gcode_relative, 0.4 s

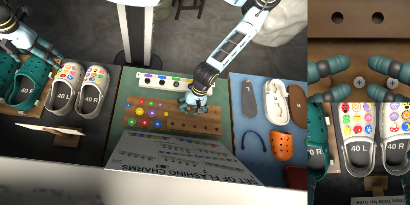R 465 -210 240, 0 0 -100, 0 100 0, 112, tips 19 -66 131, 19 66 131, -19 66 131, -19 -66 131. L 491 360 29, 34 2 -94, 4 -100 -1, 17, tips 19 17 109, 19 -16 109, -19 -17 109, -19 17 109. Base. Camera 735 189 710, -36 0 -93, -15 99 6

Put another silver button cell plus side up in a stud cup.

T2 G91 G1 X0.6 Y-0.7 Z-10.7 A0.0 B0.1 C0.5 S17.0
